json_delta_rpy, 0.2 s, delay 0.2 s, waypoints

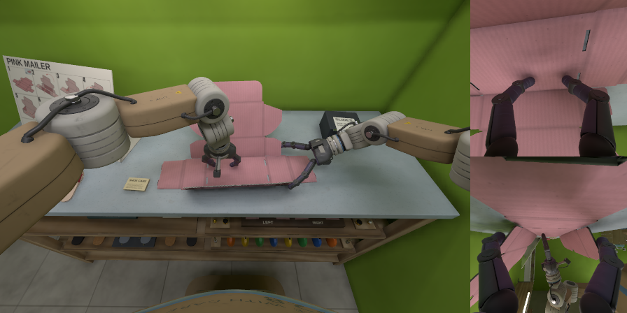R 483 -165 29, -4 85 -53, -100 -4 0, 126, tips 0 -80 141, 0 87 139. L 491 41 19, 28 -1 -96, 2 100 0, 45, tips 0 31 146, 0 -31 146. Base. Head 0 50. Camera 98 -2 532, 64 0 -77, 0 -100 0

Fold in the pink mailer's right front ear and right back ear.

{"right": {"position": {"x": -0.8, "y": 1.9, "z": 0.4}, "rotation": {"roll": 0.0, "pitch": 0.1, "yaw": 0.0}, "grip": 0.97, "thumb": {"thumb_x": 0.0, "thumb_y": 15.0, "thumb_z": 7.0}, "index": {"index_x": 0.0, "index_y": -20.0, "index_z": 7.0}}, "left": {"position": {"x": -1.3, "y": 0.3, "z": -10.7}, "rotation": {"roll": 0.3, "pitch": 0.2, "yaw": -0.3}, "grip": 0.46, "thumb": {"thumb_x": 0.0, "thumb_y": 2.0, "thumb_z": 1.0}, "index": {"index_x": 0.0, "index_y": -11.5, "index_z": 2.4}}, "base": {"forward": 0.0, "left": -0.1, "turn_left": 0.0}}
